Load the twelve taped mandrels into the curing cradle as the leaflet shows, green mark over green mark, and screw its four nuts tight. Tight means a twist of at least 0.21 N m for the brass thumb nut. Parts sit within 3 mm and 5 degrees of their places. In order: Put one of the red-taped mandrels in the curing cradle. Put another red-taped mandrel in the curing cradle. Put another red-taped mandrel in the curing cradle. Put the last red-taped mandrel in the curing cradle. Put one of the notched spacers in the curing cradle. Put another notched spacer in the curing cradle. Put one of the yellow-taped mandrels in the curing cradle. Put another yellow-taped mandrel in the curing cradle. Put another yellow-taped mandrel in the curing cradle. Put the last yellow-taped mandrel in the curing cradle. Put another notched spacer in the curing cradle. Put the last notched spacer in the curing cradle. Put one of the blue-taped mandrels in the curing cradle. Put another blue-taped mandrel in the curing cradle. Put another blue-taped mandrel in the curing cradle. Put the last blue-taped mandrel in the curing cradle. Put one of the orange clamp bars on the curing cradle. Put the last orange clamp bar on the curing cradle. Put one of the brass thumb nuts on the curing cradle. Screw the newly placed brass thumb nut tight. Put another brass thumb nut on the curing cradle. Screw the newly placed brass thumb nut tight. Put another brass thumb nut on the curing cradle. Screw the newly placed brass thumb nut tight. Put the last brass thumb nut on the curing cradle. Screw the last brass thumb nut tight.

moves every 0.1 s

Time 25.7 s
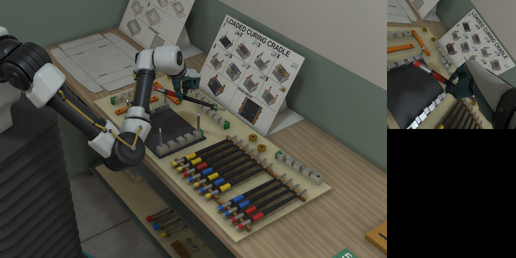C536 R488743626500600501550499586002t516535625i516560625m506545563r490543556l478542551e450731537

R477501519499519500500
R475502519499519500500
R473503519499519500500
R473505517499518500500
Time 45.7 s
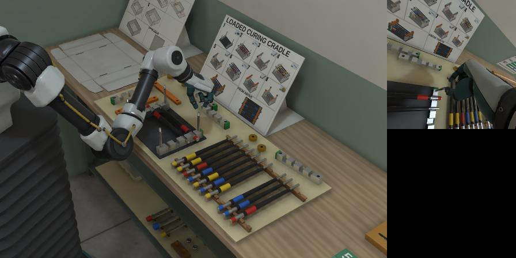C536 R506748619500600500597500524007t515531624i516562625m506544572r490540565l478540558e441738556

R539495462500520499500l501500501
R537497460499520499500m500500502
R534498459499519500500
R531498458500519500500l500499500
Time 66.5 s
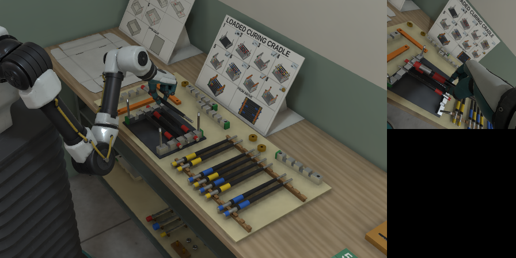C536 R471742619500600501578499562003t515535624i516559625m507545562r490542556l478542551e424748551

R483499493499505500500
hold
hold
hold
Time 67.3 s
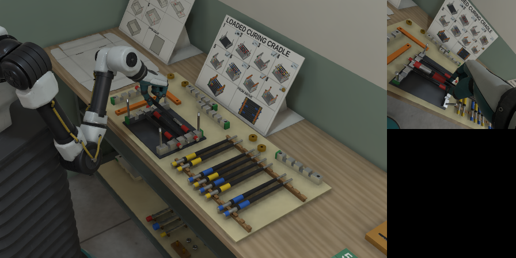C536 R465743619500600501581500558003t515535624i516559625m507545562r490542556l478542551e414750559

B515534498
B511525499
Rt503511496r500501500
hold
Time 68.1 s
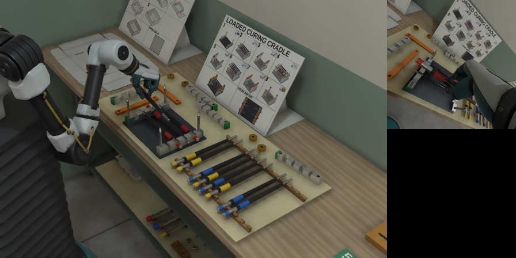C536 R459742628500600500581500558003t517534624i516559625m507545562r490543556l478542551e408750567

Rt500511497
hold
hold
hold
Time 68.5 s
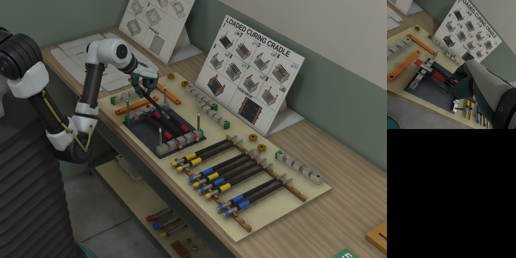C536 R458742628500600500581500558003t516534624i516559625m507545562r490543556l478542551e408750567

R498505500
R498512501
R498514501
R499511500
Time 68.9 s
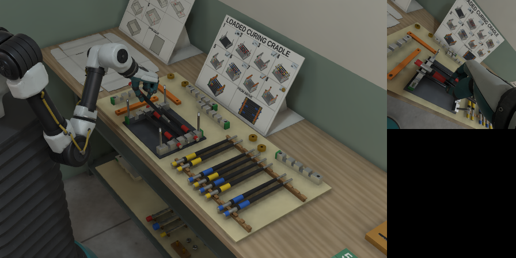C536 R458747628500600500581500558003t516534624i516559625m507545562r490543556l478542551e405751565

R499505500
hold
hold
hold
hold
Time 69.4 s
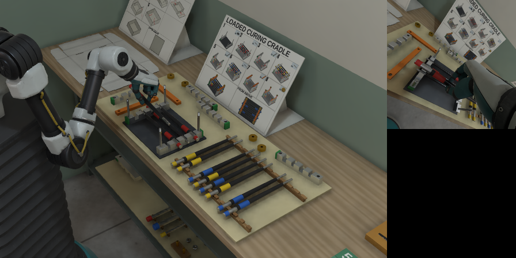C536 R458749628500600500581500558003t516534624i516559625m507545562r490543556l478542551e405751564

hold
hold
R498508500500497500500
R498518500500495500500
R498528500
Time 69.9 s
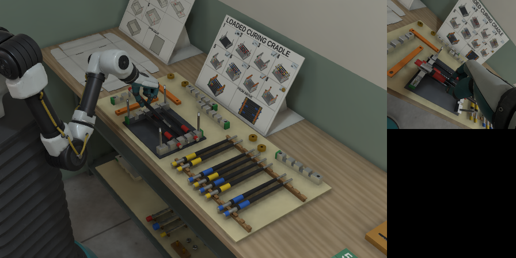C536 R458753628500600500579500561003t516534624i516559625m507545562r490543556l478542551e404751560

R499532500
R498536501
R498536501
R499531500
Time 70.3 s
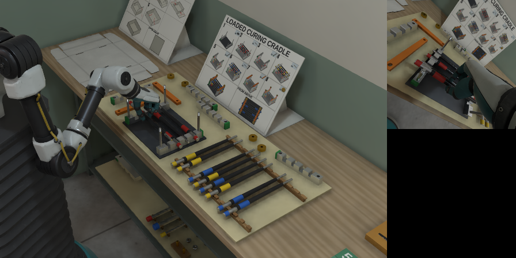C536 R458767629500600500579500562003t516534624i516559625m507545562r490543556l478542551e398752554

R499525500
R499515500
R499510500
hold
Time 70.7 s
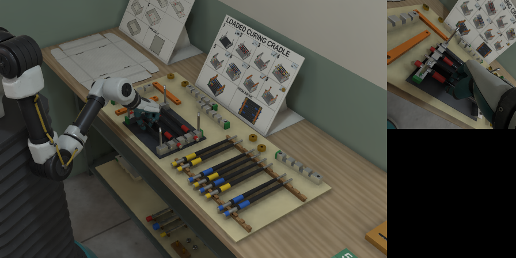C536 R458776628500600500579500562003t516534624i516559625m507545562r490543556l478542551e395753552

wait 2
R499500501t500509497i502492497
Rt500503499i501497499
Rt500499500i500501500
Rt500498500i499502500
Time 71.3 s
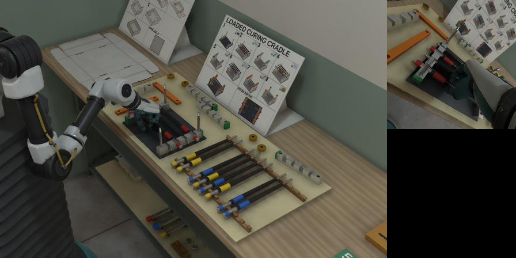C536 R458776628500600500579500562004t515533624i516560625m507545562r490543556l478542551e395753552

hold
R499499500
hold
Ri500499500
hold
R499497500
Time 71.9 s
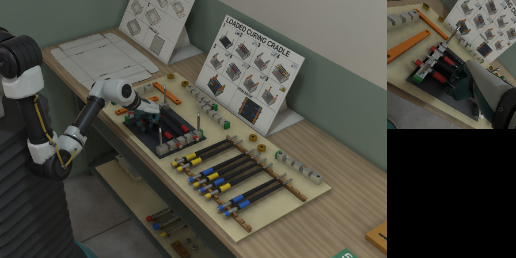C536 R458776628500600500579500562006t515532624i516561625m507545562r490543556l478542551e395753552

R499491501
R499484501
R499482501
R499484500t500499500i500501500m500500502r500500503l500500502
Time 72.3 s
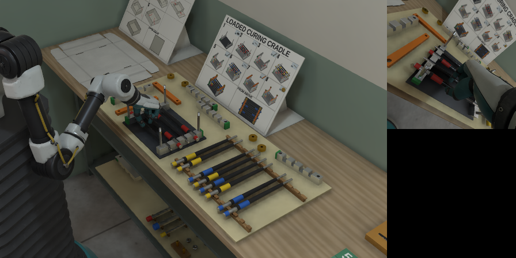C536 R458771628500600500579500562006t515532624i516560625m507545562r490543556l478542551e396753553

R499491500m500498507r500500504l500499503
R500496500i500502500m500499505r500496505l501498506
Rm500499507r500498505l501499504
Rm500500505r500500503
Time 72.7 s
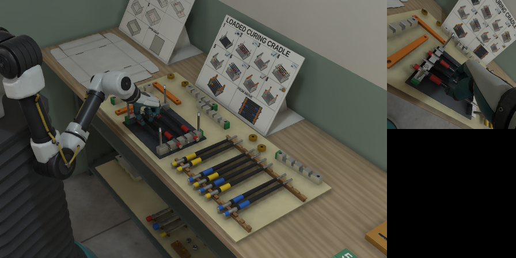C536 R458769628500600500579500562007t515531624i516563625m507543570r490540562l479540557e397753553

Rm500500501r500500502l500500502
Rt500495501i500507502m499500503r500499501
Rt499482503i499521503m499502520
Rt499468501i505533501m498520544r500499501l500500501
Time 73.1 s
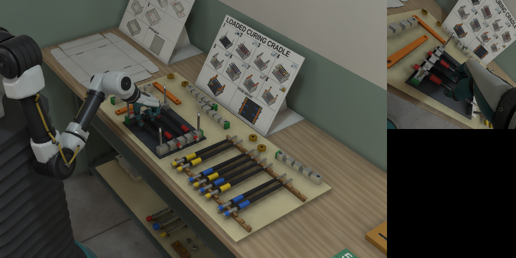C536 R458770628500600500579500562025t515520626i515577628m506543584r490540564l478540558e397753553

Rt500464498i505531498m498552549r500500502
Rt501474496i506523496m501555532
Ri505511497m502538510l501499501
Rm502520500
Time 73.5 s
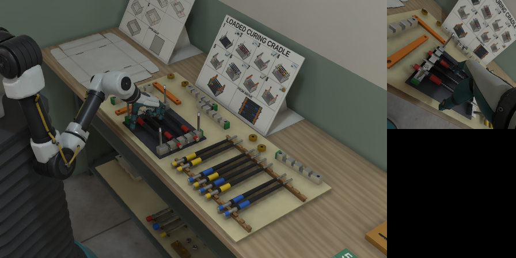C536 R458770628500600500579500562096t515489623i523605624m506599626r490540566l479539559e397753553

Ri502501500
hold
hold
hold
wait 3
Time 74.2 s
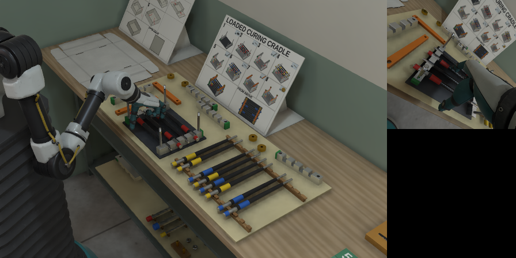C536 R458770628500600500579500562096t515488623i524606624m506606625r490540566l479539560e397753553

R508494504t500516501i500489501m500489500
R519490508t500517501i500488501m500488500
R532489514t500515501i500488500m500488500
R541493517t500513500i500489500m500488500
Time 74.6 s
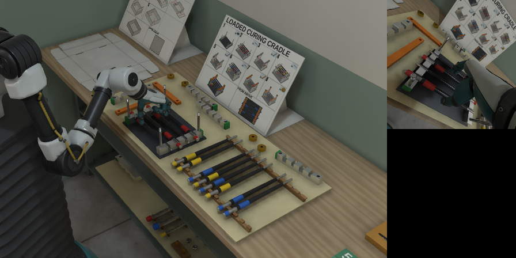C536 R465767631500600500579500562075t516504624i524593625m506595625r490540566l479539560e406751555

R548495520501501500500t499515500i500488500m500488500
R551496521t500515500i500488500m500488500
R552497521500502499500t500511500i500489500m500488500
R552498521500502499500t500502500i500489500m500488500
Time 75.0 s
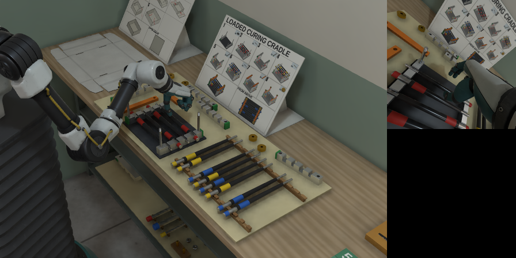C536 R486766640499600500580501561043t515520624i524578626m506580625r490540566l479539560e422745564

R551499521t500501500i500495500m500495500
R550500520501501499500t500501500i500496500m500495500
R545502518t500503499m500499499
R538505516500501499500t500502500m500498500
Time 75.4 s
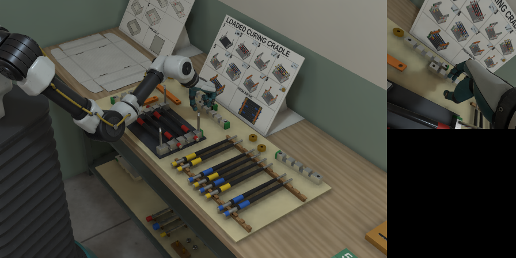C536 R507767648499600500581501559034t515522624i524572626m506572625r490540566l479539560e432736578

R527507511t500504499i500497499m500498499
R515508507t500499501i500499500m500501501
R506505503t500499500m500499500
Ri500501500
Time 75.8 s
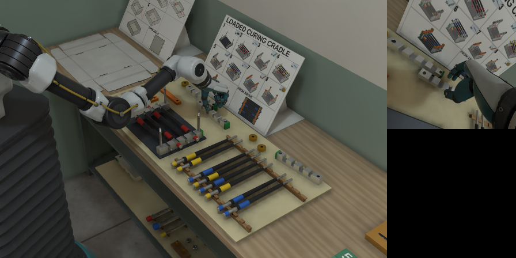C536 R515770652499600500581501559033t515523624i524570625m506572625r490540566l479539560e435731585

Rm500499500
hold
hold
hold
hold
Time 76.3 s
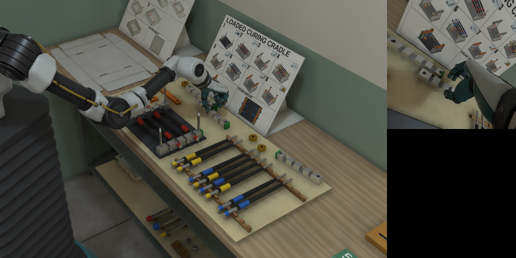C536 R515770652500600500581500559033t515523624i524571625m506571625r490540566l479539560e435731585

R499504499
R499511498
R499515498
R499515499
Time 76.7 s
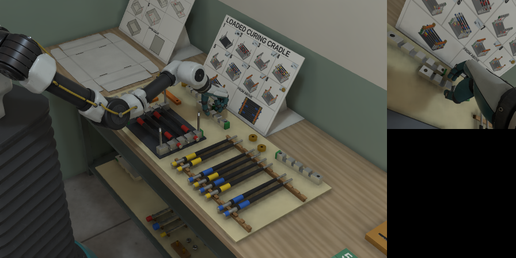C536 R516776651500600500581500559033t515523624i524571625m506571625r490540566l479539560e435732585

R499511500
R498506500
hold
hold
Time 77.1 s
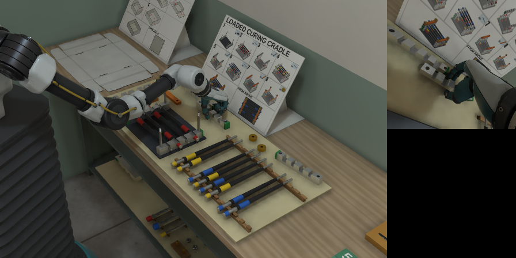C536 R515779651500600500581500559033t515523624i524571625m506571625r490540566l479539560e434732586

hold
R499498499
hold
hold
R499497499
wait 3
Rt500504500i500496500m500495500
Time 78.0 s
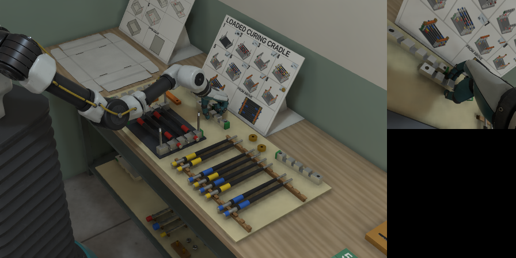C536 R516778651500600500581500559033t515523624i524571625m506571625r490540566l479539560e434732585

hold
Rt500504500i500496500m500495500
Rt500503500i500496500m500495500
Rt500503500i500496500m500495500
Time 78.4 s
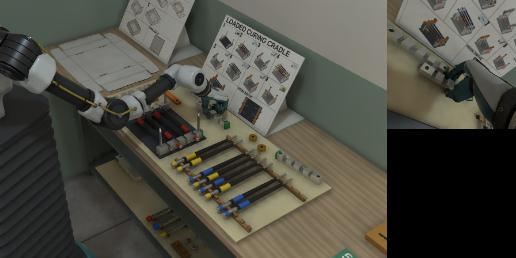C536 R516778651500600500581500559023t515527624i524566625m506565625r490540566l479539560e434732585

Rt500503500i500496500m500495500
Rt500504500i500496500m500495500
Rt500499500i500496500m500500499
Ri500496500m500500499
Rt500508498i499497499m500495498r500500499l500500499
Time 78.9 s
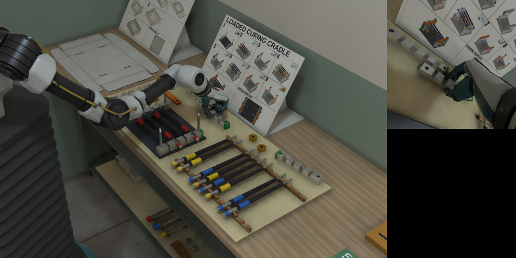C536 R516778651500600500581500559019t515528624i524561626m506562625r490540566l479539560e434732585

Rt501517495i498493497m500490497r500500497l500500498
Rt502524492i498490496m499488495l501500497
Rr500500497
Rt502522493r500500497l501500497
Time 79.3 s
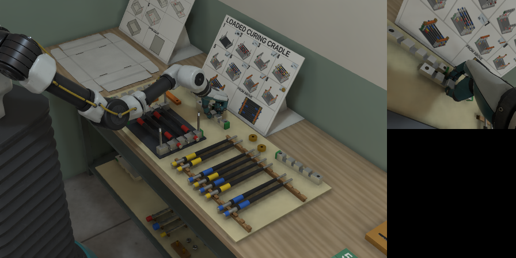C536 R516778651500600500581500559015t515530624i523560625m506560625r491540563l479539557e434732585

Rr500500497
Rm500488495r500500497l500500498
Rr500500497l500500498
R498494499
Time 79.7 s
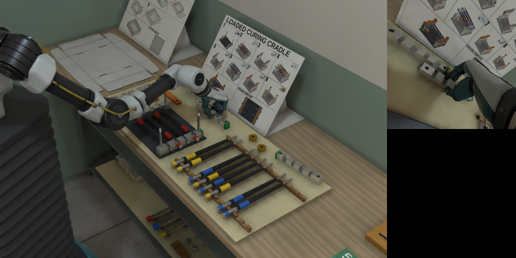C536 R516778651500600500581500559014t515531624i523560625m507560625r491540559l479539554e434732585

R498487499500499500500r499501498l500501498
R498478499500495499500
R498471499500489500500
R497467497500485500500r500501499l500501499
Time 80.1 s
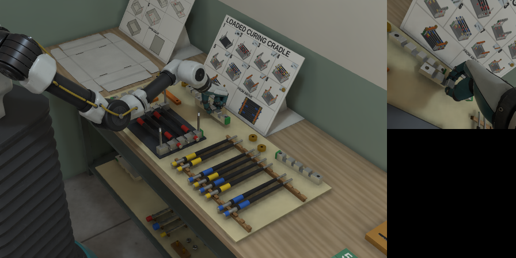C536 R515772651500600500576500565014t515530624i523560625m507560625r490540558l479540552e436732583

R496465495500482500500
R495466493500481500500
R493468491500480501500r500502499l500501499
R491471489499480501500
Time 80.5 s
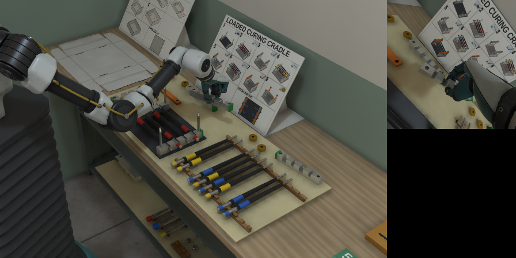C536 R514759648500600500557500582014t515530624i523560625m507560625r490541557l478541551e442728577

R490474487499480501500
R489478485499480501500
R488481483500480500500
R486484482500480500500
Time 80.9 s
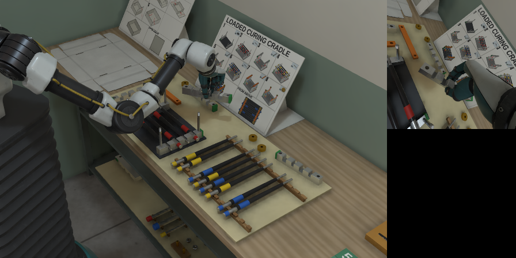C536 R510751643500600498531501595014t515530624i523560625m507560625r490543556l478542551e447724568

R485486481499480501500
R484489480499480501500
R484492479499480501500
R484495479500481501500
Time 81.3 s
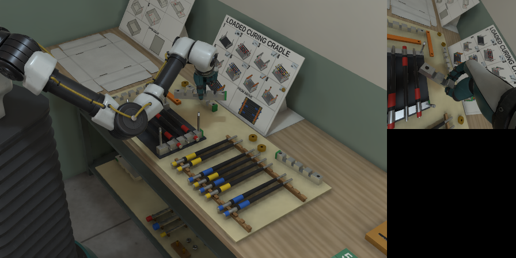C536 R504747634501600497503503600014t515530624i523560625m507560625r490543556l478542551e452719557

R484496478500480501500
R483497477499480500500
R482498476499480500500
R481499475499480500500
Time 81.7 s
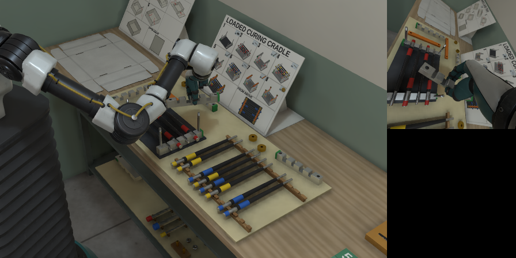C536 R497746625502600497475504597014t515530624i523560625m507560625r490543556l478542551e454713545

R481500474500481500500
R481501475500482500500i499491497m499487494
R482502475499483500500
R484503479499486501500
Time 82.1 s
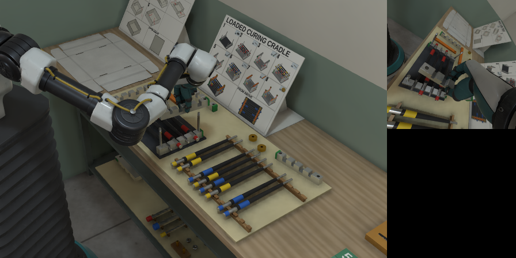C536 R490748615503600497450505587014t515530624i524560625m507560625r490543556l478542551e456703533

R488505484499490501500
R492504491500494500500
R496501496500498500500
hold
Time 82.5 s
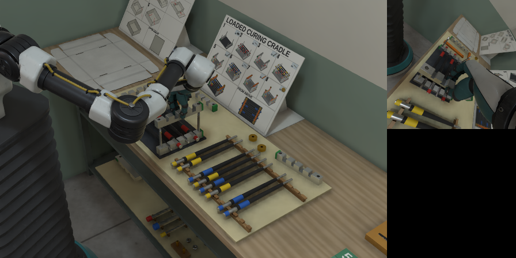C536 R487750610503600497442505581014t515530624i524560625m507560625r490543556l478542551e457697529

hold
hold
R499498500
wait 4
Ri498492497m498487493
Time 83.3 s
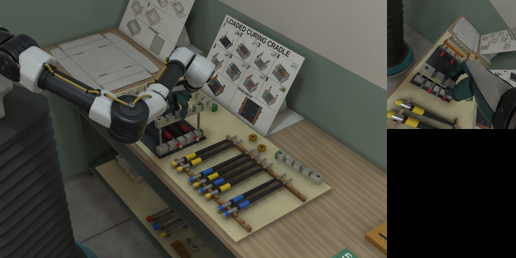C536 R487750610503600497442505581014t515530624i524560625m507560625r490543556l478542551e457698529

hold
hold
R498498501
hold
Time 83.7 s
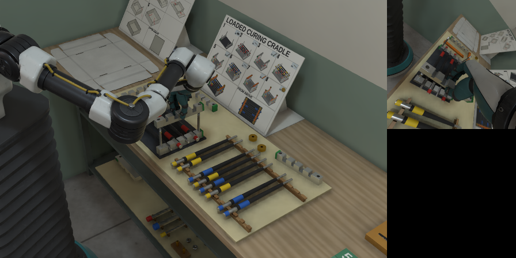C536 R487750611503600497442504581014t516530624i523561625m506559625r490543556l478542551e456698529

hold
R499498500
R499498500500499500500
R499500500499497500500
R498501500498495500500
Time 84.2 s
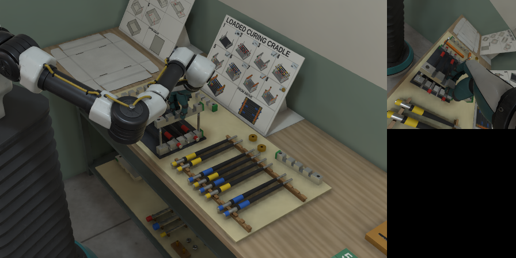C536 R487750610503600496440505580014t516530624i523561625m506559625r490543556l478542551e456700530

R498502500498495501500
R499503500
R499504500499500500500t500521492m500488494
R499504500
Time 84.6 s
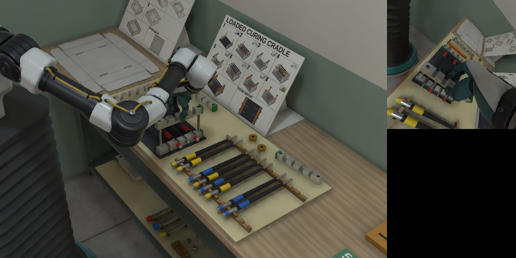C536 R487752610502600494437506578014t516530624i523561625m506559625r490543556l478542551e455705533

R498504500
R498503501
R498504501
R498503501
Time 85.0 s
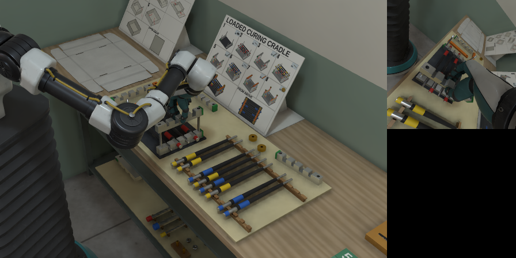C536 R487755610503600494437506578014t516530624i523560625m506559624r490543556l478542551e455707534

R498502501t500522493i500493498
hold
hold
hold
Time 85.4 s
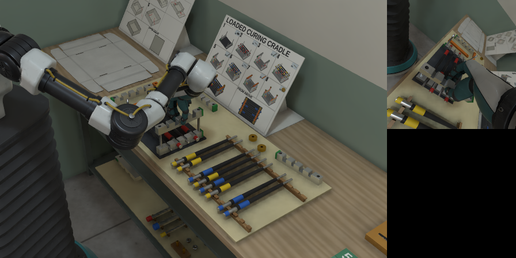C536 R487756610503600494438506578015t516530624i524560625m506559624r490543556l478542551e454707534

R499504500501500501500
R499511500502500503500
R499517500502500503500
R499517500
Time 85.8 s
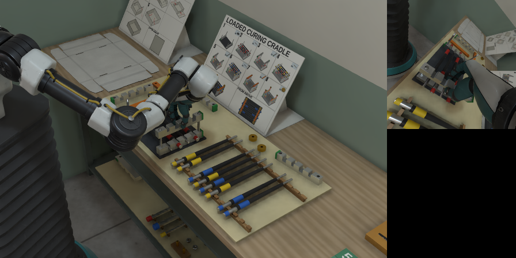C536 R487760610500600496437503578015t516530624i524560625m506559624r490543556l478542551e453710535

R499517500501500500500
R499516500
R498513500
R498510500
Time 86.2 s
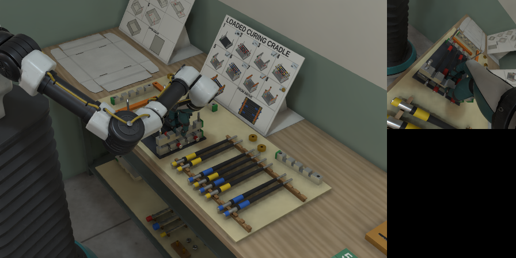C536 R487768610499600497438502578015t516530624i524560625m506559624r490543556l478542551e451715537

R498507500
R499504500
R499501500
R499500500
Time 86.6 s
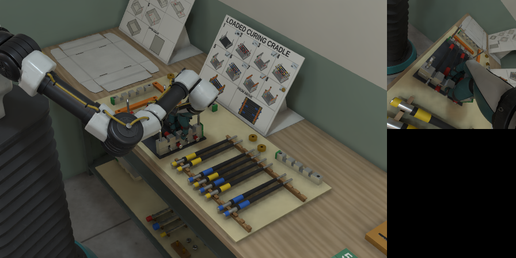C536 R487770610499600497438502578015t516530624i524560625m506559624r490543556l478542551e450716538

hold
hold
R499498500
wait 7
Rt499521492i499494498m499489495
Rt499511497i499497499m499495498
Rt500499500i500501500m500501500
Rt500498500i500502500m500502500
Rt500496500i500504500m501504500
